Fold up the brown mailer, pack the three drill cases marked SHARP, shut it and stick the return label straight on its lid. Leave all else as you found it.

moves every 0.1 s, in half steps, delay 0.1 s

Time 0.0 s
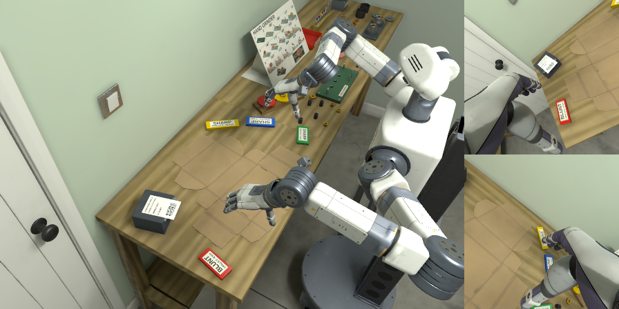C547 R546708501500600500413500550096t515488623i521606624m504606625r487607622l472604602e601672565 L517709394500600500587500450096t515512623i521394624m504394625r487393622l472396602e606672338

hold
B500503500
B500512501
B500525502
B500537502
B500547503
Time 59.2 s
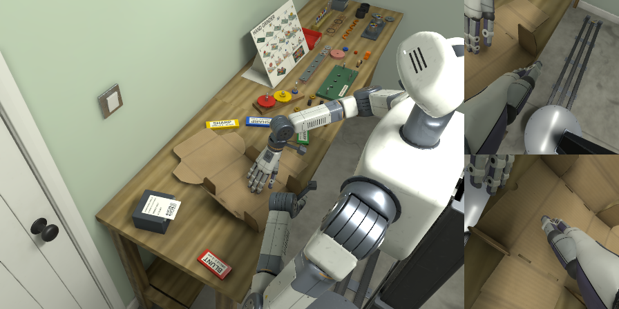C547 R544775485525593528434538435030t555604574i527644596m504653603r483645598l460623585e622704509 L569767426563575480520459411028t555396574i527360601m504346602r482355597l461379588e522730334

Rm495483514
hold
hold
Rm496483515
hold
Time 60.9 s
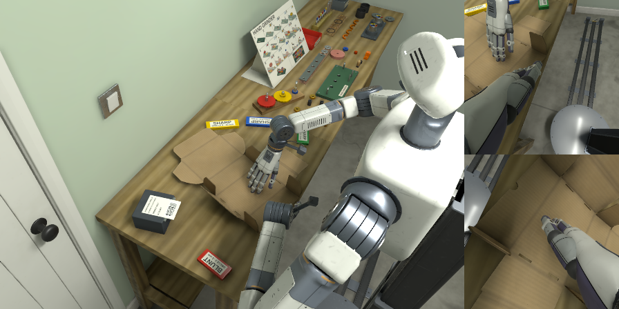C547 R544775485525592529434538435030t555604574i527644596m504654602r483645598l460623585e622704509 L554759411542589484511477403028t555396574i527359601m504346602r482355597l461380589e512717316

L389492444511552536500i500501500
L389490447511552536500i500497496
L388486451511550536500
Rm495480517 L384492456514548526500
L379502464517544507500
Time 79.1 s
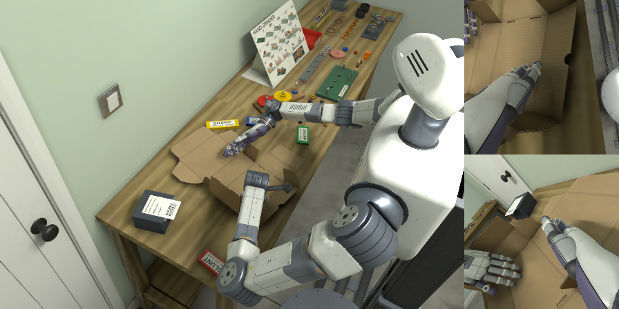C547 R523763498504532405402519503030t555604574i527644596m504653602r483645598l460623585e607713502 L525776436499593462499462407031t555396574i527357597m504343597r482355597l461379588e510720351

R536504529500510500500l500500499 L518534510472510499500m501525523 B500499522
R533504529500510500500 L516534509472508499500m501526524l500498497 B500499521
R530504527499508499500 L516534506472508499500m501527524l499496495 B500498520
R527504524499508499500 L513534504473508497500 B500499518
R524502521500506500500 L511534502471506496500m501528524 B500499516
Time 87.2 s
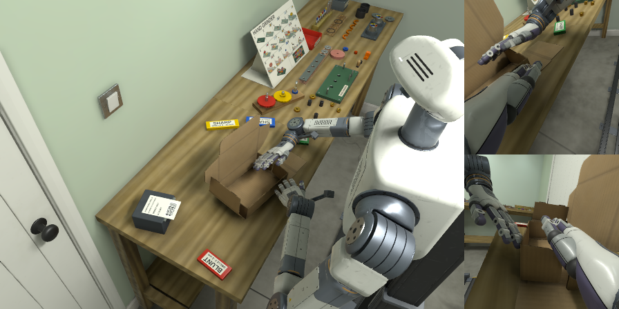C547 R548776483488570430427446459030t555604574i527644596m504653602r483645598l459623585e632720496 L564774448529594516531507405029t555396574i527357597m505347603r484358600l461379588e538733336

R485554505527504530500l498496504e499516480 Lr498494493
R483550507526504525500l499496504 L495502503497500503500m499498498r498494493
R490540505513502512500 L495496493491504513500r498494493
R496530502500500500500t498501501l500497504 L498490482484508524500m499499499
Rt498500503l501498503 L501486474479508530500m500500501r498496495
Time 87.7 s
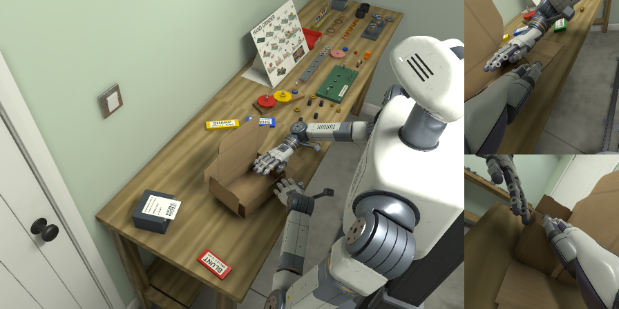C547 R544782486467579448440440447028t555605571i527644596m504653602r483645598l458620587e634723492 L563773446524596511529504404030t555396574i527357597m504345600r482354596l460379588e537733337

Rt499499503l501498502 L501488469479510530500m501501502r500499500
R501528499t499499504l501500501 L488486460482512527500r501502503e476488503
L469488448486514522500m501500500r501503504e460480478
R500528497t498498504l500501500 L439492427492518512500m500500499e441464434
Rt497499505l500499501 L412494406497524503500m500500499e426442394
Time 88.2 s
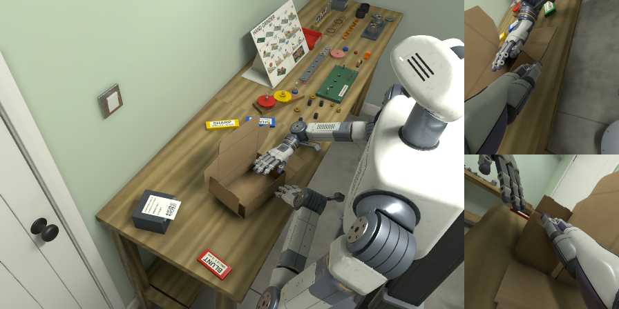C547 R544782486467579448441440446029t558604572i527644596m504653602r483645598l460623585e634723492 L559769435501600496519496402030t555396574i527357597m505346602r482354596l460379588e532731338

Rt497498505l500499501 L396494397500526500500m500501500e423420373
Rt497498505 L395492396503526500500e432404372
Rt495499505 L398492401503526500500l500501501
Rt492500504 L403494408503526497500l500498497
Rt496499504l499499500 L415492433505524491500e455394430
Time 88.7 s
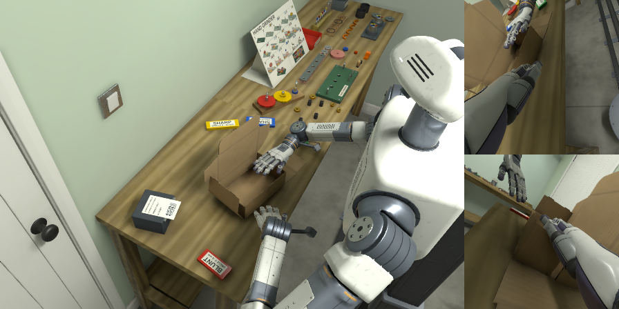C547 R544781486467579448441440446030t556604575i527644596m504653602r483645598l461623586e634723492 L534767408499600498496498400029t555396574i527357597m505347602r482355597l461380589e515711308

Rl499499500 L430490459509522484500
Rt499499503l499499499 L438488477510522480500
Rt499499503l499500499 L438490482511522478500e482456487
Rt499498503l499500498 L438490485511524478500e498486490
Rt500498504l499501497 L441490485513524477500e511512494
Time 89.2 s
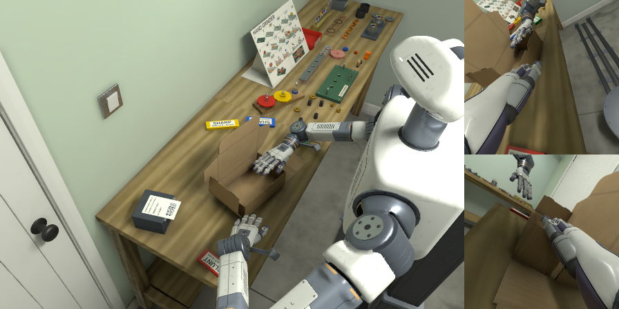C547 R544781486467579448441440446029t555604574i527644596m504653602r483645598l461622587e634723493 L518764398513599506476509403029t555396574i527357597m505347602r482355597l461379588e506690297

Rl498501496 L440488489514526478500e514528505
Rl498502495 L433488512522528487500
Rl498502495 L425490543530530503500
Rl500499498 L419494570535528518500
Rl500500499 L416498586538524529500
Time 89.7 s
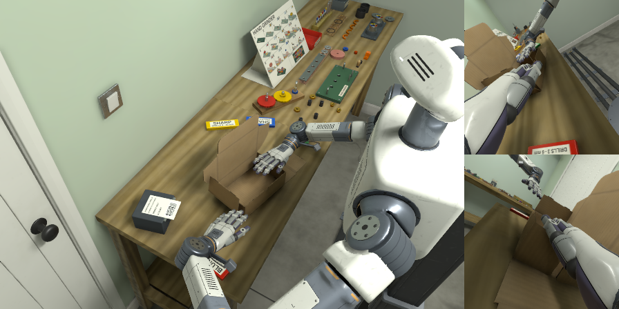C547 R544782486468579447440440447029t556604573i527644596m504653602r483645598l459625580e634722493 L502761401524595520455529415029t555396574i527357597m505347602r482355597l461379588e508696301

Rt499497505l500499501 L418500593540522533500
Rl500500501 L416500594540522536500e484530587
Rl500499503 L416500594542522537500e483524597
Rt499497505 L415502593540522536500e488520607
Rt499497505l500499503 L441504566528516525500e495512581
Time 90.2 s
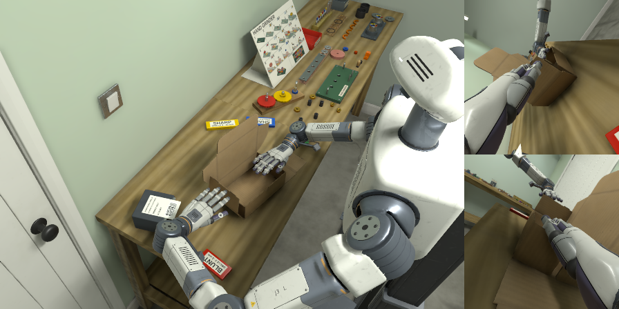C547 R544782486468579447440440447029t555604574i527644596m504653602r483645598l459625581e634723493 L480760424504586550430539440029t555396574i527357597m505347602r482355597l461379588e504705323

Rt499497505l500498503 L474502533
Rt498498505l500498503
Rl500498503
Rl500498503 Ll500501501
Rt500497504l500498503 Ll499498497
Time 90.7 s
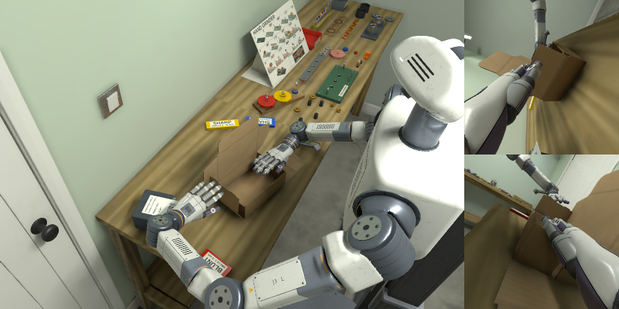C547 R544782486468579447440440447029t555604575i527644596m504653602r483645598l460624583e634723493 L475759431500581558424538447029t555396574i527357597m505347602r482355597l461379588e503706334

Rt500497504
Rl500498503 L495506503
L493506505
Rt501497504
Rl499498502
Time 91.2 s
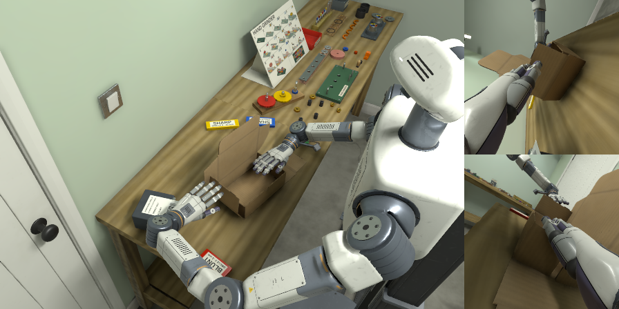C547 R544781486468579448440440447030t554604575i527644596m504653602r483645598l461623585e634723493 L475760431500582558424538447029t555396574i527357597m505347602r482355597l460379588e503706334

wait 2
Lt502501501i500501501l500501500
Rt502498503 Lt516514508i498507508m500504505r501502502
Lt522541526i497516516m500516514r502509509l501500499
Rt501498503 Lt506570541i495530523m499528519r503517514l504503503
Rt500497505l499499501 Lt466588542i496530519m499534516r504525517l508509508
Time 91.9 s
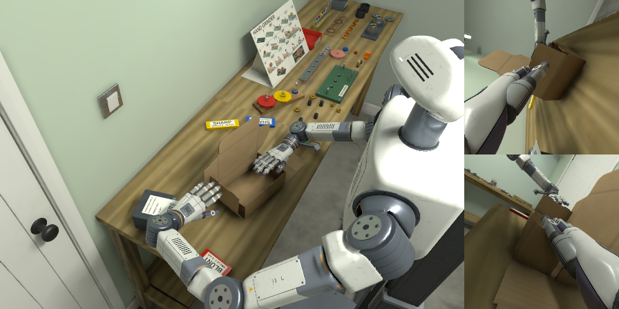C547 R544782486468579447440440447029t556604574i527644596m504653602r483645598l460622586e634723493 L475760431500582558424538447038t570410584i525364605m505352608r483358600l461382591e503706334

Rt500497505 Lt445576525m500526510r503521513l509512509
Lt451547508i499509504m500517505r502515508l506508506
Rt500497505l499499501 Lt475523498m500510502r501513505l503505503
Rt501497504 Lt493510497
Lt495501499i500503501m500505500r500508502l501502502
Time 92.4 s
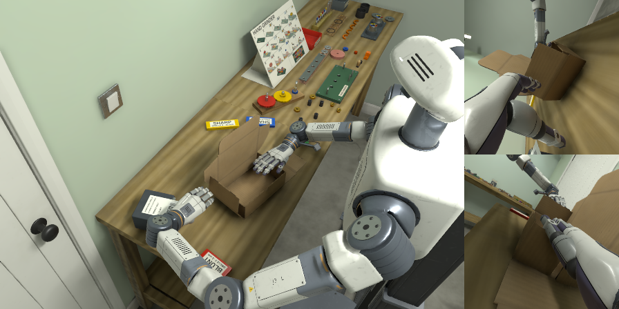C547 R544781486468579447440440447030t557604574i527644596m504653602r483645598l460622586e634723493 L475760431500582558424538447096t520508624i521393624m504391626r487388620l471395601e503706334

Rl499500500 L501502520503502500500t496495501m500501500l501502501
Rt499497505 L505500542510504501500t496496501i500501500m500501500l501500501
L513500554515508498500t499496501i500503501r500503500l500502501
L523504553518510495500t500492502i500506502m500502500r500506500l500504502
L533506551519512490500t500497501i500505501m500505500l500502501
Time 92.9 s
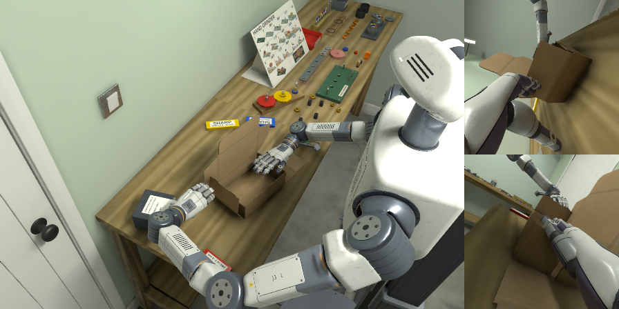C547 R544782486468579447440440447030t555604575i527644596m504653602r483645598l460623585e634723493 L476759437502578563423541451096t515508624i521396625m504395625r487396622l472397603e504708339

L538508553520514486500t500498500i500504500r500505500l500502501
Rl500499502 L539508556516514485500i500500499m500505500r500504500l500503502
L540510557513512485500t500498499i500499498m500505500r500505500l501505503
L540512552505504494500t500495499i500502498m500505500r500505500e514506539
Rt500498503l499498502 L541512544497498503500t500498499i500504498m500507500r500505500l500504502e510512501
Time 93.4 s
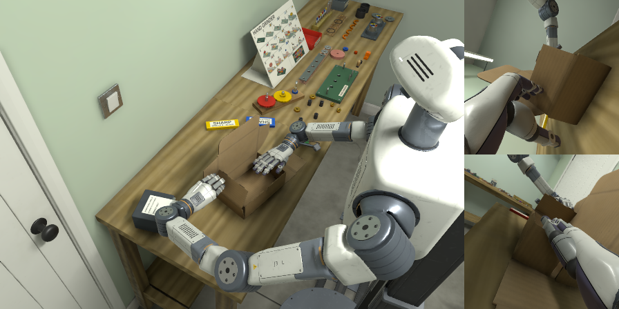C547 R544781486467579448440440447030t555604575i527644596m504653602r483645598l460624584e634723493 L487760450518566573424556468084t515502625i521405627m504402625r487404622l472402606e509711356

Rl499498503 L537514533488490513500t500497500i500507499m500505500r500505500l500504502e506516463
L533514526484484524500t500495500i500504500m500505500r500505500l500504502
Rl499498502 L530516521483480528500i500505500m500505500r500505500l500504501
Rt500499503l499499500 L527520521482478529500t500494500i501505500m500505500r500505500l500504501
Rl499499500 L525526517485478529500m500505500r500505500l500504500
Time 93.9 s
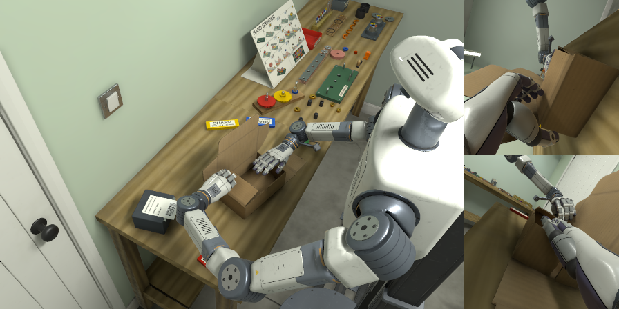C547 R544781486467579448440440447030t554604575i527644596m504653602r483645598l460623585e634722493 L496762457502573568421543457069t515495625i520413625m504411625r487412622l473410609e510714349

Rt501498503l500499501 L519528514488480529500t500494500i501505500m500507500r500505500l500503499
Rt501497503l500498502 L515532510492480530500t500491500i501505500m500505500r500505500l499505499
Rt501497504 L510536506496482529500t500494500i501500500m500507500r500505500l499505499
Rt500497504l500498502 L507536504499484526500t500490500m500505500r500505500l499507499e491492489
Rl500498503 L503536500498486523500t500497500m500505500r500505500l500503500
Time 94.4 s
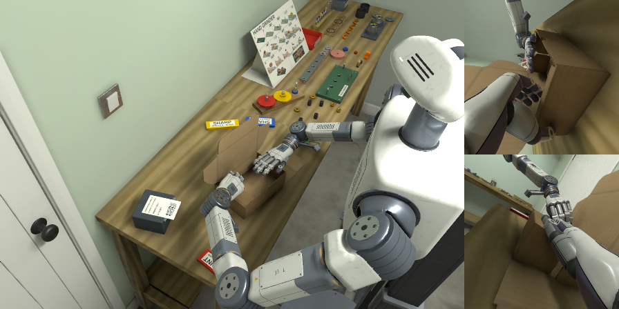C547 R544782486468579448440440447029t555604573i527644596m504653602r483645598l460622585e634723493 L501769459471575559422518439052t515486625i521418625m504419625r487420622l472420610e509713342

Rt500497505 L498530496497488519500t500502500m500505500r500505500l500504500
Rt500497505l500498502 L496524496495490514500m500505500r500505500l500505500
R501526499497500497500l500499501 L493518496496492510500m500505500r500505500l500504500
R501520499 L491514498496494504500t500488498i500506500m500503499r500499500l500498500
R500512500499500499500 L490510496t502472494i499513499m500506498
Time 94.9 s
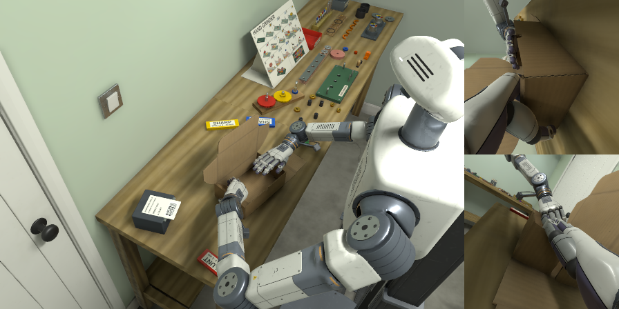C547 R544781486467579448440440447029t555604574i527644596m504653602r483645598l460621586e634723493 L501774457454570554427505432050t515486625i521416625m504426626r487428622l472428609e508713340

R499506501 L491506498t503461488i499520497m500509497e496494499
R499506501l499500500 L493502496e494492498
R500506500 L499498499t503473490i500516497m501513497r500506500l500506500e496494499
L501496499t503477490i500512497m501512497r500509500l500509500e497496497
Rl500501500 L503496500501502501500t502477490i500510498m500511498r500509500l501509500e497496497
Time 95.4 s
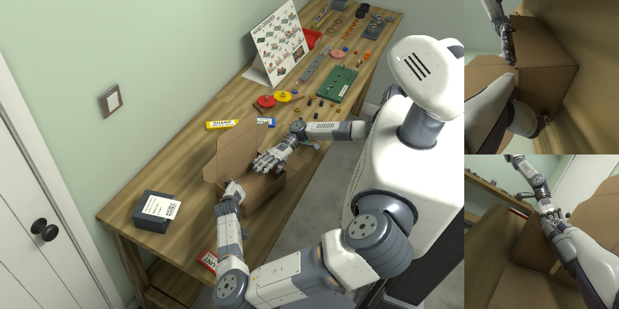C547 R543781486468579448440440447032t556602577i527644596m504653602r483645598l460622586e634722493 L498776456453571552429504430014t516463621i520433623m504435623r487426622l472424609e508713339

L503494500t502476489i500506499m500509499r500508500l501507500
Rt499500500 Lt502475488i500506499m500509498l500505500
Rt499501498 L501494501t502474488i500508498m500511497r500505500l500505500
Rt499502498l501498502 L501494501t501478490i500507498r500504500l500504500
Rt502500499 L501494501t500483493i500503499m500509497
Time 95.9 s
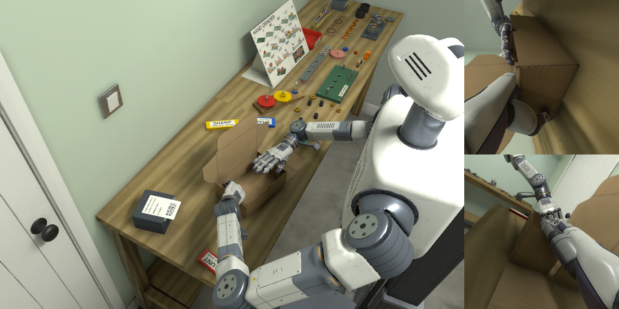C547 R544781486467579448440440447031t555602577i527644596m504653602r483645598l460623585e634722493 L498775455452571552429503430004t517459621i521440623m504441624r487439622l472437610e508712339

Rt501500499l500499501 L500494500t500480491i499504499m501510496r501505498
Rt497501499l500501499 Lt501476488i499506498m501511495r501505498
Rt499501499l500501498 L500500500t502472486i500508497m501512495r501505498l500502499
Li500508497
Rt499500500 Lt502471485i500510497m501514494l501503499
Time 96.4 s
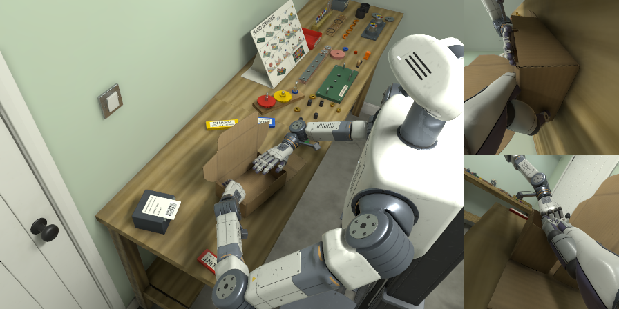C547 R544781486467579448440440447030t555604574i527644596m504653602r483645598l460623585e634722493 L498774456453571552428503430004t516460622i520441623m504441625r488440622l472439610e507712339

Rt498501500l500499501 Ll501502500
Rl500499501
L500500500i499509497
Rt497500501
Rt496501501l499500501
Rt498500501 L500502500t501473486i500507497m500513494
L499510499t500475488i500506498
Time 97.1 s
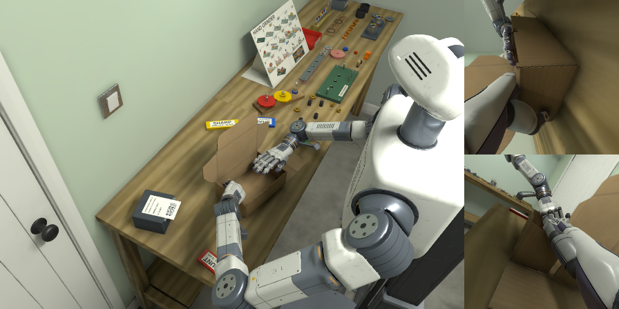C547 R544781486467579448440440447029t552605574i527644596m504653602r483645598l460623585e634722493 L498774456453571552428503431004t517460622i520441624m505442625r488441622l473440609e507712339

Rt498500500l500500501 L499518499t500476489m500512495
Rt497501500l500500499 L499524501i500505498
Rl500499501 L499534501t500477489
Rl500499500 L497544500t503477489i500508497m501509497l500502499
Rl500501498 L496550502t502484494i500505498m501506498r500502499l500501500
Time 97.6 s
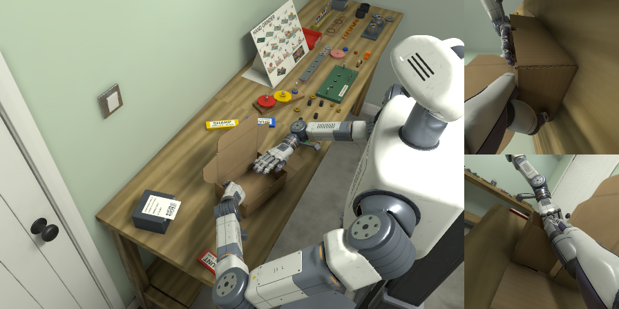C547 R544781485467579448440440447028t550606574i527644596m504653602r483645598l460622586e634722493 L498776456453571553428504430004t515461623i521442623m504442625r488441622l473441609e507711340

L494550500t502496499i500501500m500501500r500501500
Rt500499500l500502496 L496550499t502501500i500498501m499498500r500498500l500498500
Rt501499500l500502496 L497550497t502502500i500495501m499496500r500496500l500497500
Rl500502496 L497550495t502505500i500493501m500492500r500492500l500492500
Rt500500501l499502495 Lt501506500l500492500
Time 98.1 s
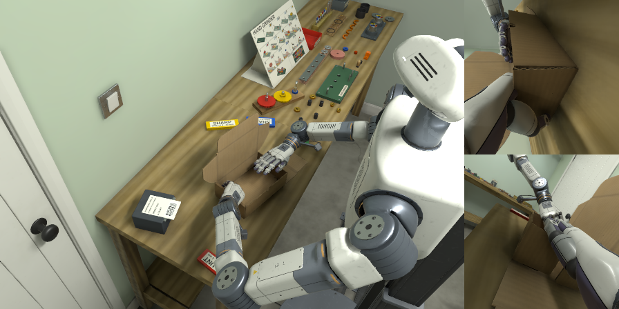C547 R545781485467579448440440447028t549606574i527644596m504653602r483645598l461622587e634722492 L498778457454573551429505430010t514466623i521441624m503441625r488440621l472439609e506710343

R490506505499500499500l499502495 L492506503500500497500t500502500i500501500m500499500r500499500l500497500
Rl499502495 L490508505500498497500i500503500m500502500
Rl499502495 L492508509506502502500t500499501i500502501
Rl499502495
Rl499502494 L504504496
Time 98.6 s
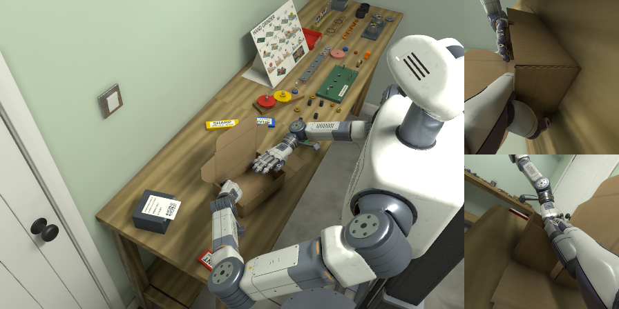C547 R543781486467579448441440447028t549606574i527644596m504653602r483645598l460623585e635722493 L496778458455575549429502430017t515470624i521438625m504437625r488436621l472434609e505709345

Rl499503494 L503506497504502504500
R497504500t501500500l500502494
Rl500499501 L505504491506502502500t500505500i500494500m500494500r500495500l500495500
Rt501500500 L516498476510502506500t499506500
Rt502499500l501498505 L522474472507502504500t499506499
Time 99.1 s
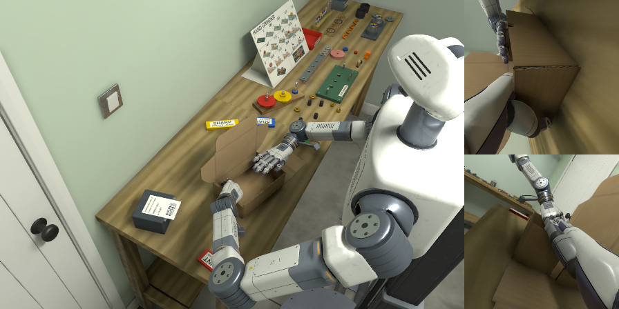C547 R544781486468579447440440447028t550606574i527644596m504653602r483645598l459626579e634722493 L497777458454573551428503431020t515471625i521437625m504436625r488435621l472433609e505709344

Rt503499500l501498503 L521438476495502493500t500502500
Rt503498500l501498503 L513418485486500485500t500499500
Rt501499500l500499502 L507428493483500483500
L507446495483500483500
Rt502499501 L505450497485500484500
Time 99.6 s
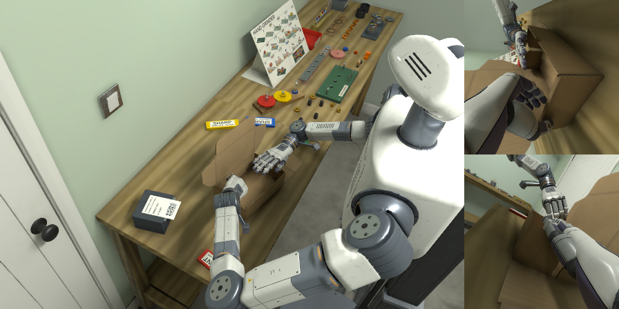C547 R544781486468579447440440447029t552605574i527644596m504653602r483645598l460623585e634722493 L501764453459578548428504431029t515476625i521432625m504431625r488431621l472429609e503707336

Rt502499501 L505460497488500487500
Rt501500501l500500499
Rt499500500
Rt498500500l499500500
Rl500500501
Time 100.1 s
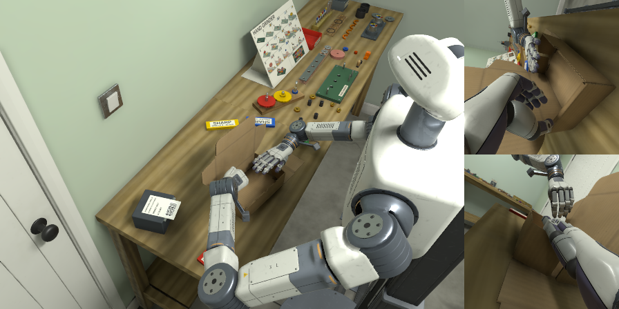C547 R544781486468579447440440447029t553605574i527644596m504653602r483645598l460623585e634722493 L502757452467585541428505431029t515475625i521432625m504431625r488431621l472429609e500702337

L500500500
Rl500499500
Rt502499501l500499500 L511498502494500492500t500494500i500505500m500505500r500504500l500505500
Rt501500501l500500499 L531496504484498473500
Rt502499500l500501500 L546508517479498460500t500494500i500505500m500505500r500504500l500505500
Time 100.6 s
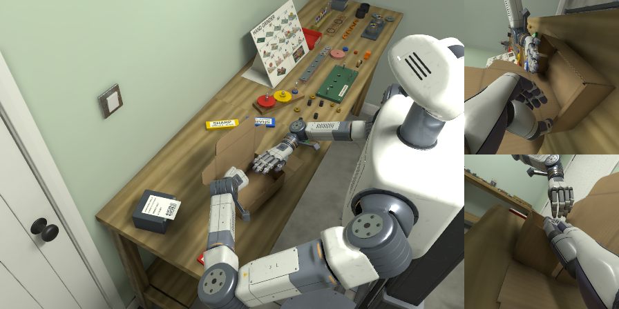C547 R544781486467579447440440447029t551605574i527644596m504653602r483645598l460622585e634722493 L503757452468586540428505431026t515474625i521433625m504432625r488432621l472430609e500702338

Rt499500500 L549536538482502457500t500495500i500506500m500505500r500504500l501506500
Rl500499501 L538562542490504467500t500495500i500505500m500505500r500504500l501506500
Rt501500500l500498502 L520574526t500495500i500506500m500505500r500504500l500506500
R500486500 L506580508t500499500i500501500m501500500r500506500
R500452497t501500501l500500499 L500582503t501492497i500505498m500502499
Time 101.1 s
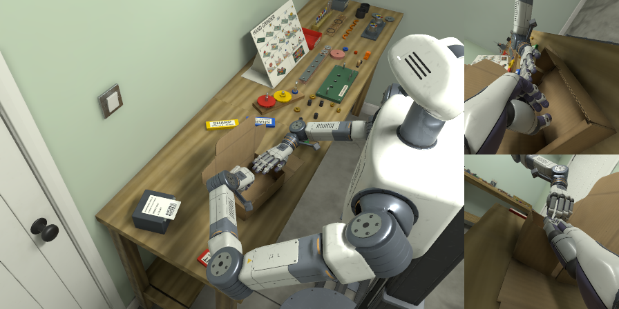C547 R544781486467579447440440447028t551605574i527644596m504653602r483645598l460623585e634722493 L514767458495596529430517430009t515465625i521442626m504441625r488439621l473440609e505707351

R515432519511500494500l500500499 L500572503t500498500i500501500m500503500
R543438557527498484500t503499500l500501499 L500560503500500500500t500494498i500504499m500502499
R569452588541496475500e559402572 L500542500t501490497i499506498m500503499
R575460602549494469500 Lt502491497i499507498
R573460605553494467500 L497540495t503493498i500505499
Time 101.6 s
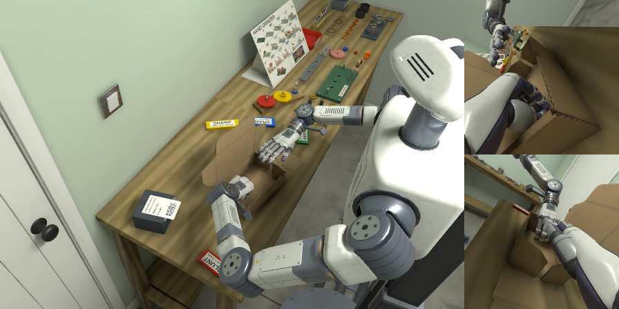C547 R550769493474587458437452440029t554604575i527644596m504653602r483645598l460623585e645709502 L514779459495595530431519430000t514457622i521446624m504444624r488444621l472442609e511713355

R570460602555494466500
R569466594552496466500 Lt503494498i500502500
R569478591546498466500 Lt503495499
R570492589543498464500 Lt503497499i500501500
R567500590540498461500 Lt503498499
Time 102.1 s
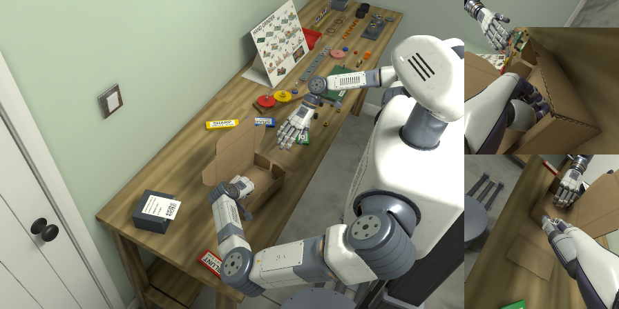C547 R573759521505600506433508426030t555604574i527644596m504653602r483645598l460623585e654678517 L515779460496595531431519431000t513456622i520449624m504445624r488444621l472442609e511714355

R554512572535500467500e481442521 Lt503499500i500500501
R531530546524500476500e471460520
R517544526517500483500e475492513 Lt503497499
R511548521515500486500e490532499 Lt503498499
R505538512509500490500e497540495 Lt503499500m500499500
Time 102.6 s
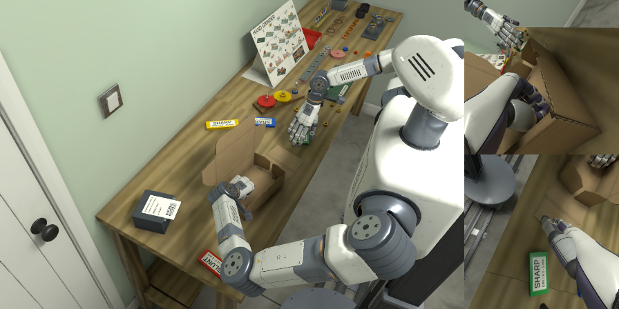C547 R587763537529590532440543433030t555604574i527644596m504653602r483645598l460623585e649666522 L515779460496595531431519431000t513456622i520449624m504445624r488444621l472442609e511714355

Re498524496
Lt503498500
hold
hold
hold
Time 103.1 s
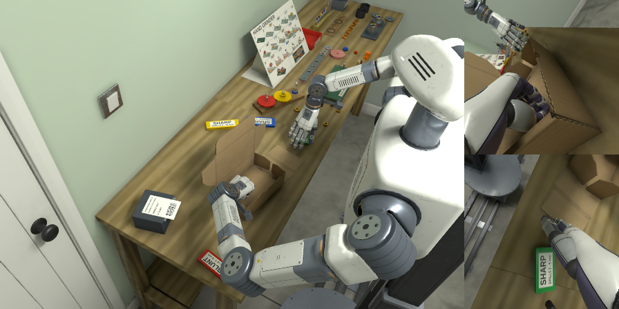C547 R588767538533587536442549435030t555604574i527644596m504653602r483645598l460623585e649671521 L515779460496595531431519431000t513457622i520449624m504444624r488444621l472442609e511714355

R495504506
R493504505 Lt503499500i501499500
R493504505
hold
Lt502498499m500501500
Lt502496499i500502500
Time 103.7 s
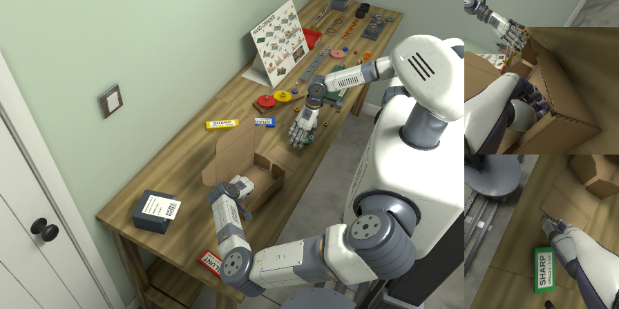C547 R588768538533587536442549435030t555604574i527644596m504653602r483645598l460623585e649672520 L514779460495595531431519431000t513456622i521448623m504445624r488444621l472442609e511714355

Lt503495499i500503500
R487500494499504501500 Lt503494498m500501500
R464492465492514509500
R442490432485524516500 Lt503496499i500501500
R431504409481532521500 Lt502498499m500499500
R428520401481534521500 Lt502499500i500499500
R428528404484528518500
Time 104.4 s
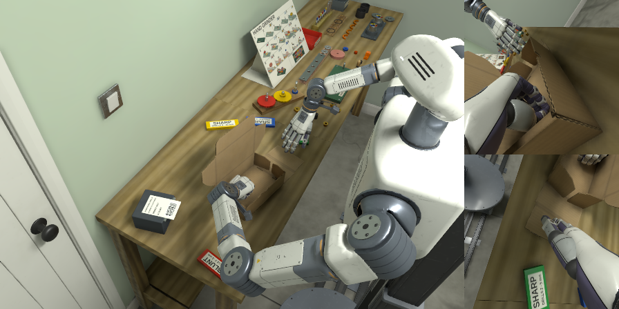C547 R579766526528593524428537441030t555604574i527644596m504653602r483645598l460623585e650674519 L514779460496595531431519431000t513456622i521449624m504445624r488444621l472442609e511714355

R430528413488520516500
R436524427492512509500 Lt503496499i500502500m500501500
R446516441495506506500 Lt503494498i500503500
R460510464
R484506488 Lt503495499
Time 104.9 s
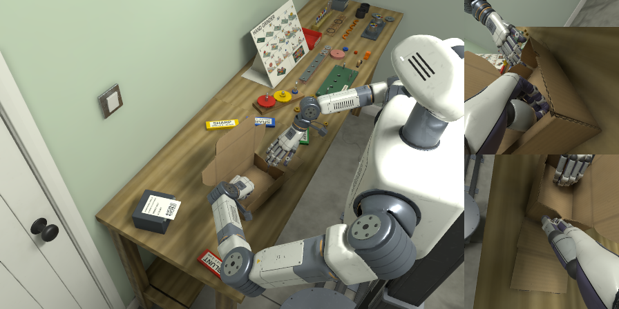C547 R563772504520597511416523451030t555604574i527644597m504653602r483645598l460623585e648693513 L514779460495595531431519431000t513455622i521448623m504445624r488444621l472442609e511714355

R517500526 Lt503496499
R546492563503494497500 Lt503497499i500502500
R561478594508482488500 Lt503498499i500501500
R564470611512472481500 Lt503499500
R565470614514468478500
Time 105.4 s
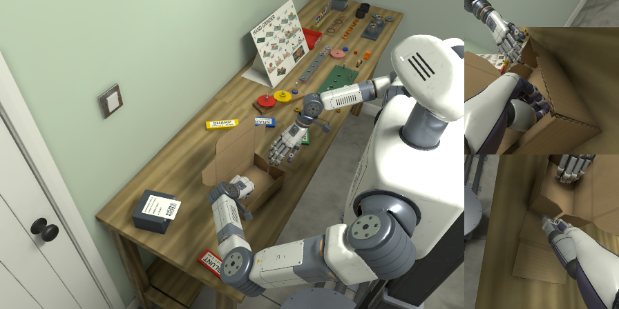C547 R567771509521597513417525449030t555604574i527644597m504653602r483645598l460623585e650684516 L514779460496595531431519431000t513456622i521448623m504445624r488444621l472442609e511714355

R566482607517470478500 Lt503497500
R562504596519474479500
R554522580516478482500
R530520548 Lt503499500
Lt503500500i500501501
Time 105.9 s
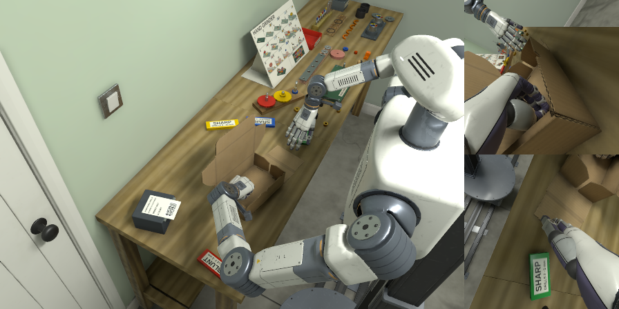C547 R586767537532588534440547435030t555604574i527644597m504653602r483645598l460623585e648670521 L514779460495595531431519431000t513455622i521448623m504445624r488444621l472442609e511714355

Lt503501500m500499500
Li500500501
R495504503
hold
Re505518494 Lt503497499i500500501m500501500
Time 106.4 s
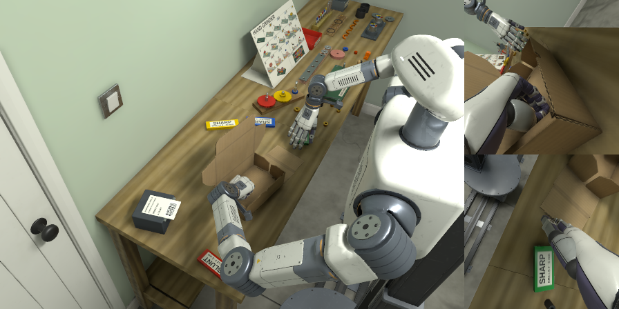C547 R588767539532588536441548435030t555604574i527644597m504653602r483645598l460623585e649670521 L515779460496595531431519431000t513456622i520449623m504444624r488444621l472442609e511714355

Re516536485
Re523556475
Re522570466
Re519578461 Lt503497500
Re512582457 Lt503498500
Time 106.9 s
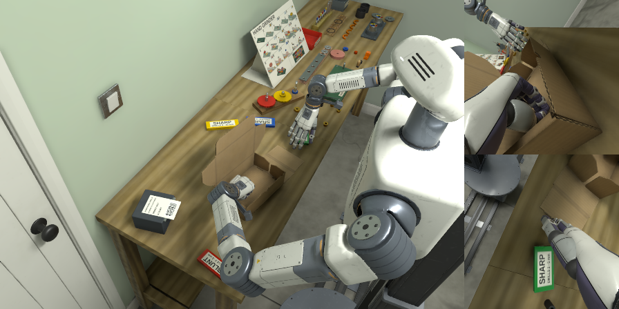C547 R588767539532588536441548435030t555604574i527644597m504653602r483645598l460623585e653680516 L515779460496595531431519431000t513457622i520449624m504445624r488444621l472442609e511714355

Re506582454 Li500499500
Re499580453 Lt503500500i500498500
Re490580451 Li500498501m500499501
Re483578450 Lm500499500
Re479566457 Lt503498500i500501501m500501500
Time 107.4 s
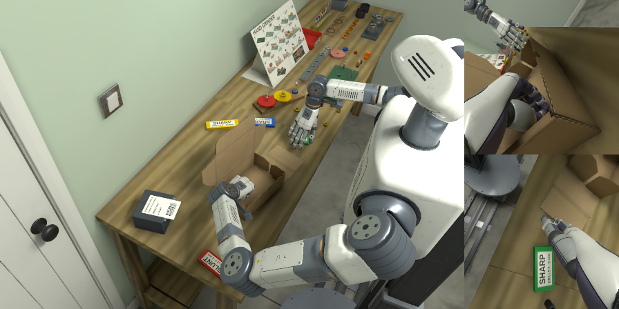C547 R588768539532588536441548435030t555604574i527644597m504653602r483645598l460623585e654701504 L514779460496595531431519431000t513456622i520448623m504445624r488444621l472442609e511714355

hold
hold
Lt503498500
Lt503500500i501499501m500499500
Lt503501501i501498501
Lt503502501
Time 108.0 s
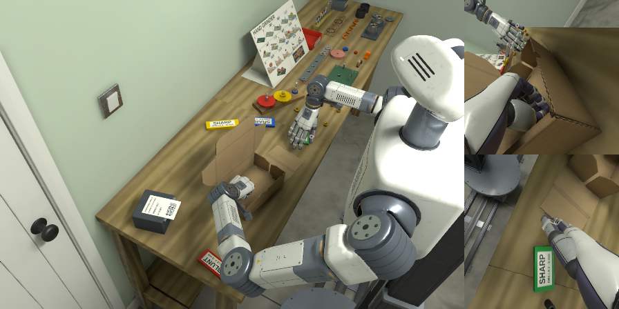C547 R588767539532588536441548435030t555604574i527644597m504653602r483645598l460623585e651709499 L515779460496595531431519431000t513456622i520449624m504445625r488444621l472442609e511714355

R492512506499498499500 Li500497501
R488522508
R489528506 Li500498501
R490528502501500499500 Lt503501501i500499501
R487520494e492514491 Lt503500501
